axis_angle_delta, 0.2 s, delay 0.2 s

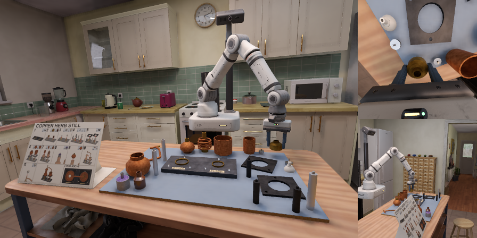R 442 379 75, 0 0 -100, -33 -95 0, 53. Base. Camera 1360 196 402, -93 -30 -20, -29 95 -7

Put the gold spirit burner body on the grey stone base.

position: 4.4 -10.9 1.1; rotation: -0.89 0.41 -0.18 0.2; gripper: 4.8
base: 0.0 0.0 0.0
